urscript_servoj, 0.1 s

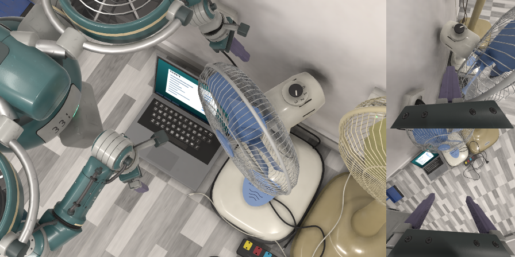R joints 91 13 -72 99 95 -101 -145, 296 4 860, -1 11 -99, 78 -61 -8, 80. L joints 12 87 -57 104 35 -31 -110, 302 438 624, 46 16 -87, 31 -95 -2, 0. Torso joints 385. Camera 643 -178 2172, -21 23 -95, 84 54 -6
servoj([1.5935, 0.2322, -1.2627, 1.7199, 1.6621, -1.7647, -2.5373]) # right
rq_move(0) # right
servoj([0.2125, 1.5259, -0.9890, 1.8139, 0.6131, -0.5439, -1.9248]) # left
rq_move(255) # left
set_torso([0.385])

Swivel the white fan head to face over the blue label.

servoj([0.1675, 1.4529, -1.0041, 1.8047, 0.3979, -0.5786, -1.7652]) # left
